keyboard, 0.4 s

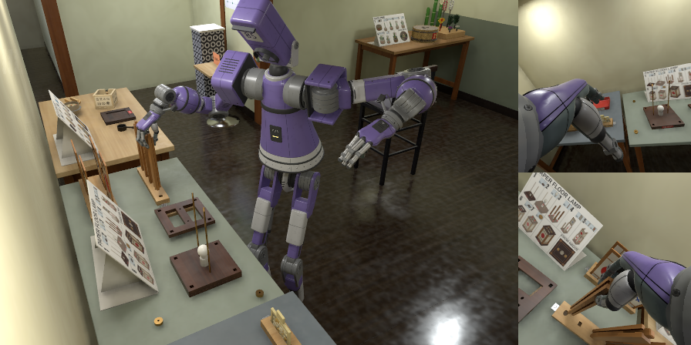R -478 808 1623, 0 100 0, -81 0 -59, 18, tips 15 30 124, 24 62 125, 6 63 125, -10 43 56. L 269 605 1109, -41 91 6, 66 26 70, 96, tips 15 12 123, 21 -106 124, 4 -106 125, -13 -107 122. Base. Camera 1095, -1 51 86, 100 2 0

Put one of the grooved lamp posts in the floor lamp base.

R> d34 r4 s86 q12 x15
